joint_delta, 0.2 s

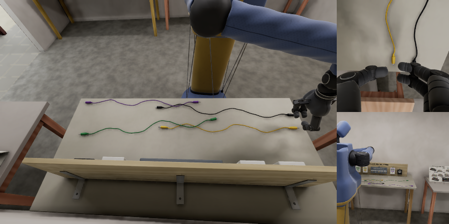R joints 92 -7 -100 82 -70 4 -4, 684 351 931, 0 17 -99, -100 -6 -1, 21, tips 0 -23 159, 15 21 160, -15 21 160. Torso joints 735. Camera 1126 -165 1570, -55 -13 -83, -14 99 -6

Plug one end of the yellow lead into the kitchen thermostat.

R519489486492507526485501t500501499i500500500m500500500 T490
